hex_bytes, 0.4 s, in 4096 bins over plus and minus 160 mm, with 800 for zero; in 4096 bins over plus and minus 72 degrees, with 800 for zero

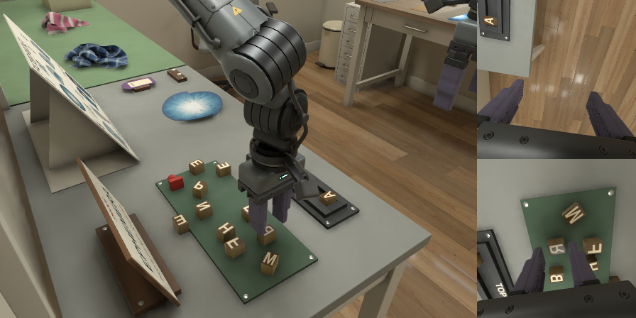R 49 444 444, 0 100 0, -80 0 -59, 37. L 380 279 578, 0 100 0, 84 0 55, 94. Camera 1305, 0 58 81, 100 0 0

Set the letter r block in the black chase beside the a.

8028098458008008009C18007FF800800800800000
